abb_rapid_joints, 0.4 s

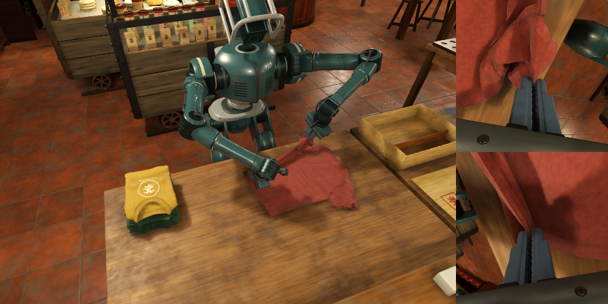R joints 92 21 -111 72 -53 96 -43, 418 -115 829, -62 1 -79, 79 -1 -62, 3. L joints 109 49 -116 119 -67 82 -17, 321 196 870, -34 0 -94, -93 -18 33, 3. Torso joints 312. Base. Camera 1132 -439 1691, -70 22 -68, 31 95 -2
T_ROB_R: MoveAbsJ [91.7,20.6,-111.2,72.0,-53.3,96.5,-43.0], vmax, fine, tool0;
T_ROB_R: g_MoveTo 3.3;
T_ROB_L: MoveAbsJ [108.8,49.3,-116.3,119.4,-67.0,82.4,-16.9], vmax, fine, tool0;
T_ROB_L: g_MoveTo 3.4;
Set_torso [311.9];
Set_base [0.0,0.0,0.0];

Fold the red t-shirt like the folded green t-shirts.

T_ROB_R: MoveAbsJ [91.5,20.6,-111.3,71.9,-53.4,96.5,-43.1], vmax, fine, tool0;
T_ROB_R: g_MoveTo 4.1;
T_ROB_L: MoveAbsJ [105.2,44.5,-113.8,106.0,-63.7,87.1,-38.1], vmax, fine, tool0;
T_ROB_L: g_MoveTo 4.2;
Set_torso [313.0];
Set_base [0.0,-0.1,0.0];
